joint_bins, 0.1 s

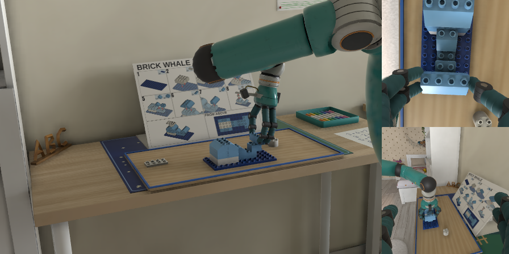R joints 27 58 6 134 107 -46 61, 397 -116 1121, 33 94 -12, 94 -32 6, 126, tips 0 -75 146, 12 74 147, -12 74 147. L joints 67 57 -60 113 -114 100 62, 423 237 818, 1 24 -97, 100 -9 -1, 57, tips 0 37 145, 12 -38 146, -12 -38 146. Torso joints 456. Base. Camera -735 942 1228, 89 -38 -27, -41 -91 -5

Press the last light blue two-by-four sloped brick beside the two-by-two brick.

128 128 128 128 128 128 128 255 128 128 128 128 128 128 128 128 128 128 128 128 127 128 127 127 87 128 128 128 128 128 128 128 128 128 128 128 128 128
